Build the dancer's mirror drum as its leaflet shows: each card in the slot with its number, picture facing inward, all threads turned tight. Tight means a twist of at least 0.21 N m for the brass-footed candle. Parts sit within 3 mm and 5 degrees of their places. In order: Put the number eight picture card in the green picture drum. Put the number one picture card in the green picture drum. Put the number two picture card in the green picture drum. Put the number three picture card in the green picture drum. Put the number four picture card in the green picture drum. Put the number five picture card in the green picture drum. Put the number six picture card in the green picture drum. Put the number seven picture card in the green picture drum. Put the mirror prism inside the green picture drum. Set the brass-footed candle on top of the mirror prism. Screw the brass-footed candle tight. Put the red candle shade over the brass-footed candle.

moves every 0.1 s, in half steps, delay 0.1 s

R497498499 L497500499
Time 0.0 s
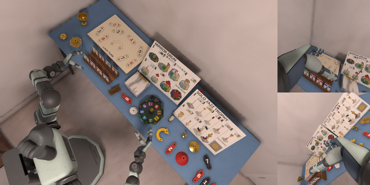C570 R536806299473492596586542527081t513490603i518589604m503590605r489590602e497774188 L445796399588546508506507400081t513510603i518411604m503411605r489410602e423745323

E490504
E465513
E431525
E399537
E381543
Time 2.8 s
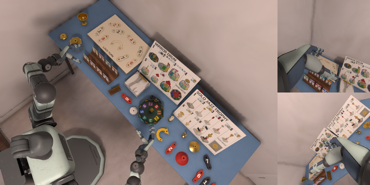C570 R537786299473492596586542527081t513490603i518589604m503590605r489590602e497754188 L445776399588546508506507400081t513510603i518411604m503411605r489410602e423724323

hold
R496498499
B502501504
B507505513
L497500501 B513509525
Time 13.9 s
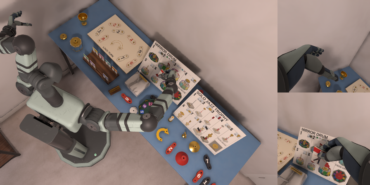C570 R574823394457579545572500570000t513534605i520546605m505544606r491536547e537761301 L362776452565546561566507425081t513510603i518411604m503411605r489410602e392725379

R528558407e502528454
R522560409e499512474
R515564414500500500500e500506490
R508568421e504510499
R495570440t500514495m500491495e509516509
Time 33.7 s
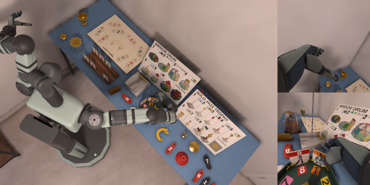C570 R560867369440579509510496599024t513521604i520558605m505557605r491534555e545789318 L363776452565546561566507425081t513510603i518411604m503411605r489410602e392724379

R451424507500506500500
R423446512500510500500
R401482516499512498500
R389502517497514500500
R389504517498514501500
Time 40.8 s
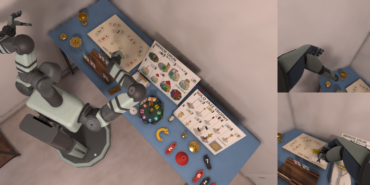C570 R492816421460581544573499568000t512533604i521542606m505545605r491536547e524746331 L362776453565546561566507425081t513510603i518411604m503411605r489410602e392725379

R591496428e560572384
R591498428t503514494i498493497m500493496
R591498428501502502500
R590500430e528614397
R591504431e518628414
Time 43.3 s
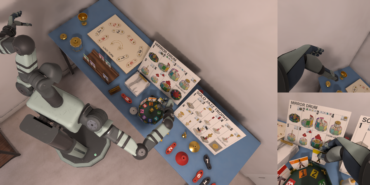C570 R576858361459578548576500565000t513532604i521542605m504544604r491536547e531811272 L362776452565546561566507425081t513510603i518411604m503411605r489410602e392725379

hold
R494496499
R493496500
hold
hold
hold
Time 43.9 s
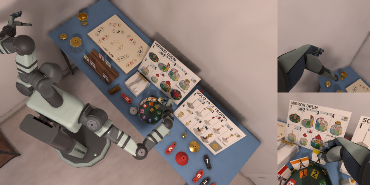C570 R576857361459578548576500565000t513532604i521542605m504544604r491536547e531812271 L362776452565546561566507425081t513510603i518411604m503411605r489410602e392725379

R496500491503506505500
R496502483507512510500
R495504482508514511500
R496504483508514511500
R495512489
R498518497e493514500
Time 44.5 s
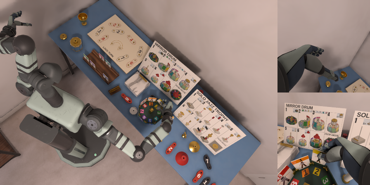C570 R575858358458572555582503558000t513532604i521542605m504544604r491536547e528816268 L362776452565546561566507425081t513510603i518411604m503411605r489410602e392725379

R501518502
R506514505
R506510505
R505508504
R503508500t504515495i496492497m500493496
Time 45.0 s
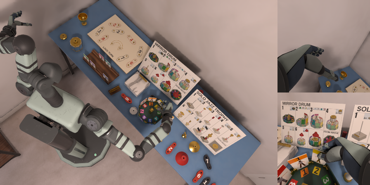C570 R576863359458571556582504557000t513532604i521542605m504544604r491536547e528817270 L363776452565546561566507425081t513510603i518411604m503411605r489410602e392725379

R500508497499502498500
R496506498494502495500
R493506500489500491500
R489510508485500486500
R485514513483500483500
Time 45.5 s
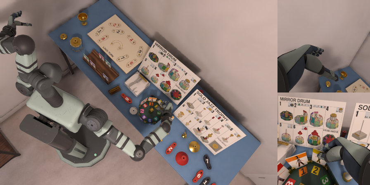C570 R577865359461575554583503556000t513532605i519543606m505544604r491536547e528817270 L362776452565546561566507425081t513510603i518411604m503411605r489410602e392725379

R485514510486500488500
R487514506490498492500
R490510507495492496500
R488502511499484498500
R484498516500474500500t503515494i499493497
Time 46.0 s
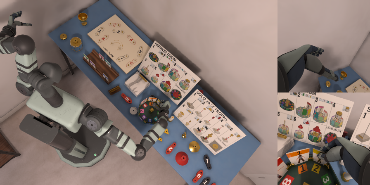C570 R574869361467583544581501558000t513532605i519542606m505544604r491536547e530815271 L362776452565546561566507425081t513510603i518411604m503411605r489410602e392725379

R479498519500466500500
R478498518500464500500e527472532
R477498516500466500500e523466530
R477498516502466499500e527448535
R476498514502464499500e532422546
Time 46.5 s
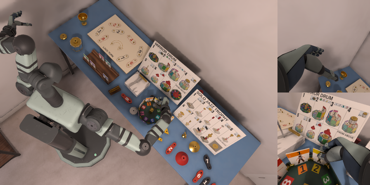C570 R570869365456583533562502578000t513533604i521543606m505544604r491536547e536808277 L363776452565546561566507425081t513510603i518411604m503411605r489410602e392725379

R475496510500466500500e531406559
R473498507500466500500
R470498509500464500500
R470498509500464500500
R470498506500466500500
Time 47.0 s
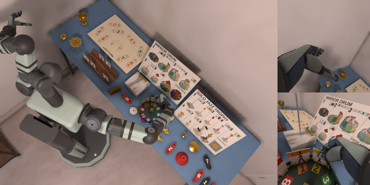C570 R564869368448583518534501594000t513533604i521543606m505544604r491536547e542789291 L362776452565546561566507425081t513510603i518411604m503411605r489410602e392725379

R471498503501468502500
R480498502501478502500
hold
hold
hold
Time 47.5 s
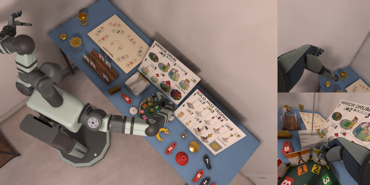C570 R559869369444583506512501599000t513533604i521543606m505544604r491536547e544787300 L362776452565546561566507425081t513510603i518411604m503411605r489410602e392725379

Rt501507498i498496499m500497499
Rt500499500i500499500m500499500
Ri500501500m500501500
Ri500501500
Rt500500499i500502500m500501500
Ri501505501m500502500
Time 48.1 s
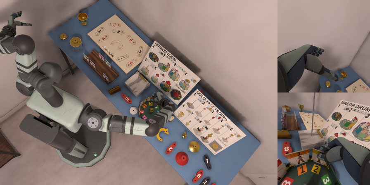C570 R559869369444583506512501599001t513530605i520542606m505545604r491536547e544787300 L362776452565546561566507425081t513510603i518411604m503411605r489410602e392725379

Rt501496500i501509500m500505500
Rt500492500i502516498m500510501r500499504
Rt500490500i499511498m500511501r500498505
Rt500494500i499509499r500498506
Rt500498500r500499505
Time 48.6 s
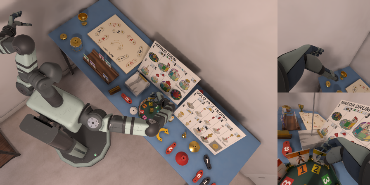C570 R558869369444583506512501599018t513523604i521554604m505554605r491535550e544787300 L362776452565546561566507425081t513510603i518411604m503411605r489410602e392725379

hold
R498486497i500500501
R498466497
R488444501499502498500
R471428508500504500500e489490449
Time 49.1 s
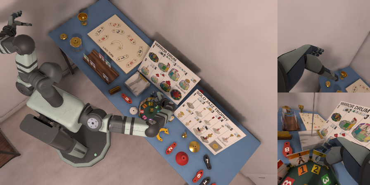C570 R559866369444583506512501599024t513521604i520558605m505558605r491534555e544785298 L363776452565546561566507425081t513510603i518411604m503411605r489410602e392725379

R450432513500506500500e486520439
R434462514500508500500e489554439
R423488520500508500500e485600454
R414502524500510500500e485612469
R404504526500512500500e483576475
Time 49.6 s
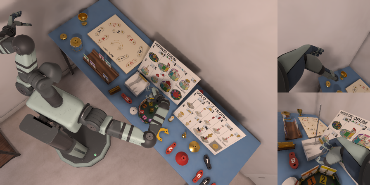C570 R546855373445583510519501598024t513521604i520557606m505558605r491534555e540795284 L362776452565546561566507425081t513510603i518411604m503411605r489410602e392724379

R395504528500514500500e490520482
R390502535500514500500e504468499
R391504540500516500500
R395504545500516500500e529386573
R396506551501516502500e527388608
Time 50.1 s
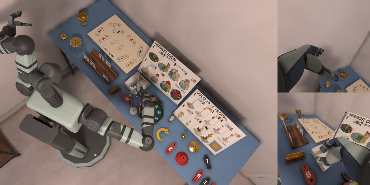C570 R520857382447583516531501595024t513521604i520557606m505558605r491534555e540798283 L362776452565546561566507425081t513510603i518411604m503411605r489410602e392725379

R394508555502514503500e518418634
R398506560503516500500e506446647
R399504561503516500500
R400506560501516502500
R403506561501516502500
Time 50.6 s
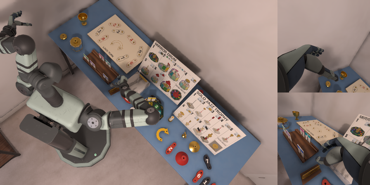C570 R494858397450583524544500590024t513521604i520557606m505558605r491534555e543777317 L362776453565546561566507425081t513510603i518411604m503411605r489410602e392725379

R406506564500516500500
R408506567500516500500e411484655
R411506572502516499500
R415506574503516500500
R418504577501516502500
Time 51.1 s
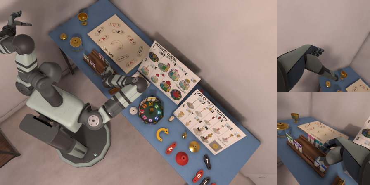C570 R470860415453583531556500583024t513521604i520557606m505558605r491534555e524772358 L362776453565546561566507425081t513510603i518411604m503411605r489410602e392724379

R421504580501516502500
R424504583500516500500
R427508583500516500500
R432520577500514500500
R439544567502512499500
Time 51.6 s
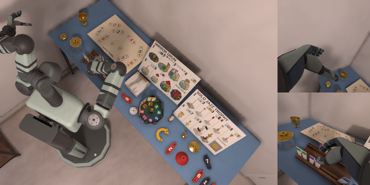C570 R449862437457582538567500575024t513521604i520557606m505558605r491534555e496777378 L362776453565546561566507425081t513510603i518411604m503411605r489410602e392724379

R454548549503508500500
R478528521
hold
hold
R503498498500500500500
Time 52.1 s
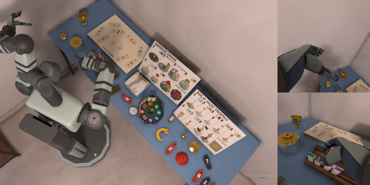C570 R439870448459582541571500571024t513521604i520557606m505558605r491534555e483786383 L362776453565546561566507425081t513510603i518411604m503411605r489410602e392724379

hold
hold
hold
hold
R504500495
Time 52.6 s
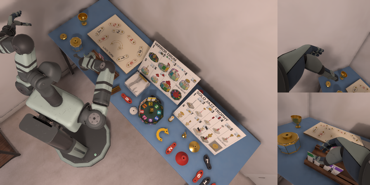C570 R439870448460582541571500571024t513521604i520557606m505558605r491534555e483786383 L362776453565546561566507425081t513510603i518411604m503411605r489410602e392724379

hold
hold
hold
R489514508500502500500t500503500i500496500m500498500e489526505
R477530516500504500500t500505500i500494500m500496500e479548508
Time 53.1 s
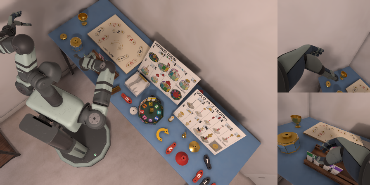C570 R439871448460582541571500571024t513521604i520557606m505558605r491534555e483787383 L362776453565546561566507425081t513510603i518411604m503411605r489410602e392724379

R479536515i500494500m500496500e485554506
R489530508t500504500i500494499m500496500
R496520501500500500500t500504500i500494499m500496500
R499510498t500504500i500494500m500496500
Rt500504500m500496500
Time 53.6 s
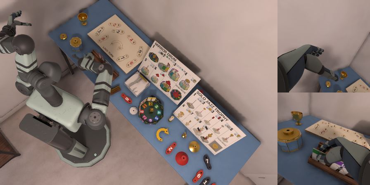C570 R435878451460582541572500569010t513528604i520548605m505552605r491534555e479796384 L362776453565546561566507425081t513510603i518411604m503411605r489410602e392725379

Rt499504500i500495500m500496500
Rt499504500i500496500m500496500
Rt500504500m500495500
Rt500499500i499499499m500495500
Rm500495500
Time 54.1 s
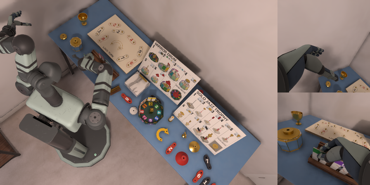C570 R435879451460582541572500569001t513531605i521544606m505545605r491534555e479797384 L362776453565546561566507425081t513510603i518411604m503411605r489410602e392725379

R500492497t500507498i499495498m500499499
R500476497t501514495i499493498m500499498r500500498
R500438497t502518493i498491497m500497497
R502404496t502516494r500500497
R509386496m499495497
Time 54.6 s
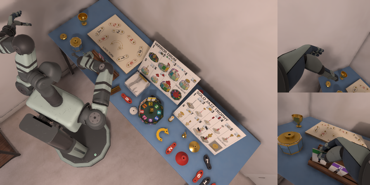C570 R435870451460582541572500569000t512533604i521542606m505545605r491534553e480793384 L362776453565546561566507425081t513510603i518411604m503411605r489410602e392725379

R522388497t502514495m499494497r500500498
R550406499r500500498
R579428501
R599438501501500502500i497491496r500500498
R603444501
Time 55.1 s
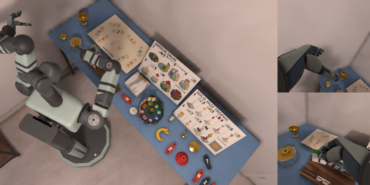C570 R448846452460582541572500569000t512533604i521542605m505545605r491534550e492775379 L362776453565546561566507425081t513510603i518411604m503411605r489410602e392725379

R603446501t503514495r500501498
R602448499
R602448499501500502500
R605446500
R607448496r500501499
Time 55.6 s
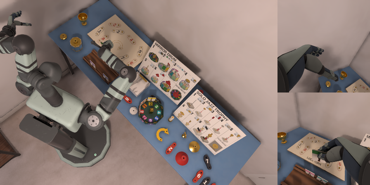C570 R475832452460581542572500569000t512532604i522541605m505545605r491535548e512767366 L362776453565546561566507425081t513510603i518411604m503411605r489410602e392725379

R606454491
R607462481
R605468472503500500500
R607476461
R603486452501500502500t504515494r500501499
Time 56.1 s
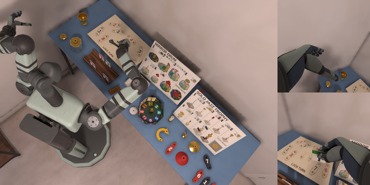C570 R503822448459581543572500569000t512532604i522541605m505545605r491536547e526764350 L362776453565546561566507425081t513510603i518411604m503411605r489410602e392725379

R601494446e549522424
R601498442501500502500i496491496
R601500442
R598498441
R597498439503502500500
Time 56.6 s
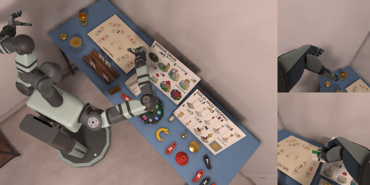C570 R530821434458580543572500569000t512532604i522540605m505545605r491536546e538768329 L362776452565546561566507425081t513510603i518411604m503411605r489410602e392724379

R597500437
R594506432
R585510426t505515494i494491496
R576516417
R567522411501500502500
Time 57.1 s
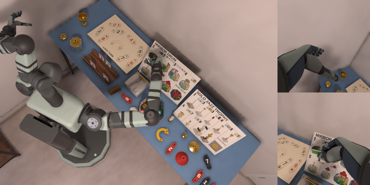C570 R554823416458579545573500568000t512532604i519541605m505545605r491536546e543775311 L362776452565546561566507425081t513510603i518411604m503411605r489410602e392724379

R559528407t505515495i499490496m500496498
R553530402
R547532403
R546534402500500500500
R546534402t502514494
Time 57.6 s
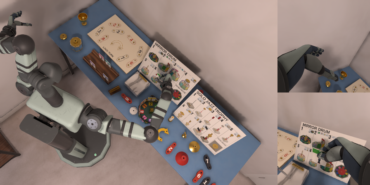C570 R570831392458579545573500568000t514533605i518543606m505544604r491536546e542787291 L362776452565546561566507425081t513510603i518411604m503411605r489410602e392724379

R545536400501500502500
R538542405
R527550413
R507558434e477528464
R488566455
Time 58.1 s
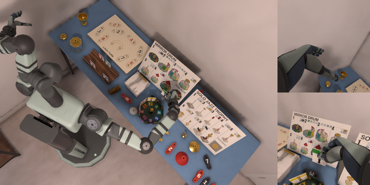C570 R580843367457578546573500568000t513532604i518543606m505544604r491536546e537800278 L362776452565546561566507425081t513510603i518411604m503411605r489410602e392724379

R477568470
R474564477502502499500
R480540485
R490514492
hold
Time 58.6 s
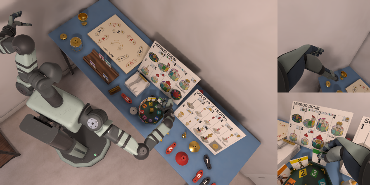C570 R575857361458578547573499568000t513532604i518543606m505544604r491536546e532806271 L362776452565546561566507425081t513510603i518411604m503411605r489410602e392725379

Rt501514495
hold
hold
R496496501
hold
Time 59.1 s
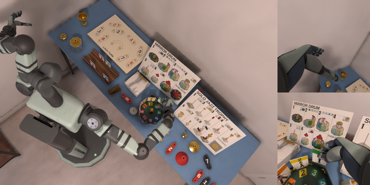C570 R575858361458578546573500568000t512532604i518542606m505544604r491536546e532806271 L362776452565546561566507425081t513510603i518411604m503411605r489410602e392725379

hold
hold
R497500495506506508500
R496502488513512515500
R497504485515516518500
R497506485514516517500
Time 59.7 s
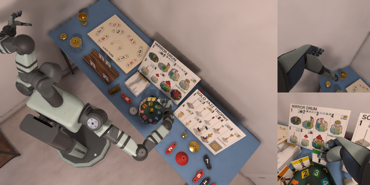C570 R575858360455572553577501564000t512532604i518542606m505544604r491536546e531808270 L362776452565546561566507425081t513510603i518411604m503411605r489410602e392725379

R496512491510510510500
R498518497
R501520502
R505514507m500497499
R506510505
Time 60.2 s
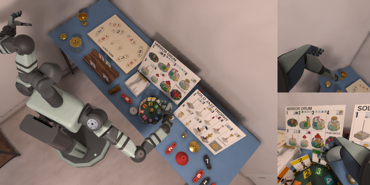C570 R575862359454566560581503559000t512532604i518542606m505544604r491536546e529812268 L362776452565546561566507425081t513510603i518411604m503411605r489410602e392725379

R505508504
R503508500
R500508497499500498500
R496506498495500493500
R493506500490500490500
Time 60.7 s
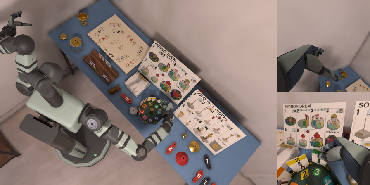C570 R577865360454566559581503559000t512532604i518542606m506544605r491536546e530811270 L362776452565546561566507425081t513510603i518411604m503411605r489410602e392725379

R487510506485500486500
R484512511483500483500
R485514510486500488500
R489514508493498493500
R489508508497490495500
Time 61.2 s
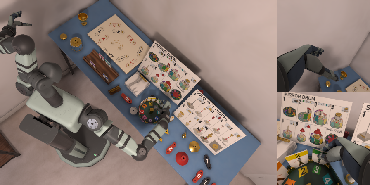C570 R574869362462578551581501559000t512532604i518542606m506545605r491536546e531810270 L362776452565546561566507425081t513510603i518411604m503411605r489410602e392725379

R488502511499480498500
R483498514500472500500
R478496521500464500500
R475498520500462500500
R475498517500462500500
